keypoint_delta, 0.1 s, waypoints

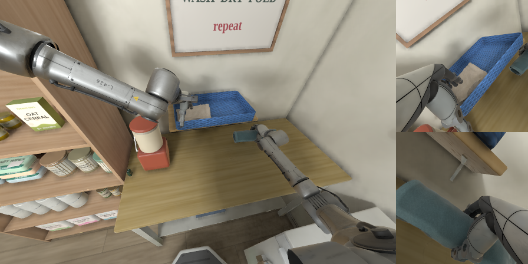R 389 653 651, -2 93 37, -8 -37 93, 59, tips 12 12 134, 25 87 135, 7 88 135, -11 89 132. L -51 351 481, 5 99 10, -17 11 -98, 104, tips 9 10 133, 25 -110 136, 7 -113 136, -11 -113 131. Base. Camera 757, 0 69 73, 100 0 0

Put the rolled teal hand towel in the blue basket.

R515441416499496504499512477t503534493i499483497m500488498r500495500 L499501501501499500501500500t500500500i500498500m500500500r500500500 B499500500
